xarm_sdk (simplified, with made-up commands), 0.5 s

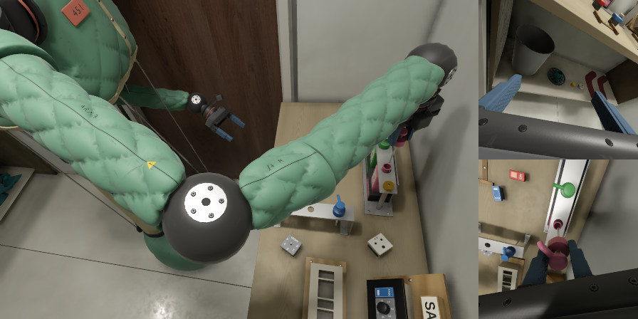R 893 -193 1076, 0 0 -100, 93 38 0, 31. L 397 129 756, 79 -43 -44, -31 -89 33, 110. Base. Camera 640 -683 1693, -19 57 -80, 98 8 -17
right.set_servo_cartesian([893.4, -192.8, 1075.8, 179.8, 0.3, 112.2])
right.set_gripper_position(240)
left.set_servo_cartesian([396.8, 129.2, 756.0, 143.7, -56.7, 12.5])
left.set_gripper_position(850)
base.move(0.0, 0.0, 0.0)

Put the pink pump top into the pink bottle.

right.set_servo_cartesian([893.7, -192.9, 1037.7, 180.2, -0.4, 127.3])
right.set_gripper_position(164)
left.set_servo_cartesian([396.9, 129.3, 756.0, 143.7, -56.7, 12.5])
base.move(0.0, 0.1, 0.0)
